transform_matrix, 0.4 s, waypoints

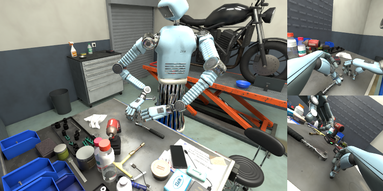R 192 -308 19, 16 -5 -99, 75 -64 16, 37, tips 17 65 127, 25 119 127, 7 118 127, -11 120 122, -28 122 106. L 285 -208 117, -66 -20 -73, -26 97 -3, 46, tips 16 -58 128, 25 -120 127, 6 -120 127, -11 -121 123, -28 -124 106. Camera 1131 -254 702, -89 2 -46, 2 100 -1
right matrix: 0.635 0.755 0.162 0.192 0.770 -0.636 -0.053 -0.308 0.064 0.158 -0.985 0.019; gripper: 0.037; thumb: 0.017 0.065 0.127; index: 0.025 0.119 0.127; middle: 0.007 0.118 0.127; ring: -0.011 0.120 0.122; little: -0.028 0.122 0.106
left matrix: -0.706 -0.259 -0.659 0.285 -0.169 0.965 -0.199 -0.208 0.688 -0.029 -0.725 0.117; gripper: 0.046; thumb: 0.016 -0.058 0.128; index: 0.025 -0.120 0.127; middle: 0.006 -0.120 0.127; ring: -0.011 -0.121 0.123; little: -0.028 -0.124 0.106

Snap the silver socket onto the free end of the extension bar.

right matrix: 0.629 0.761 0.160 0.203 0.775 -0.631 -0.042 -0.318 0.069 0.150 -0.986 0.061; gripper: 0.041; thumb: 0.016 0.061 0.127; index: 0.025 0.118 0.127; middle: 0.007 0.119 0.128
left matrix: -0.706 -0.259 -0.660 0.285 -0.168 0.965 -0.199 -0.208 0.688 -0.029 -0.725 0.117; ring: -0.011 -0.122 0.123
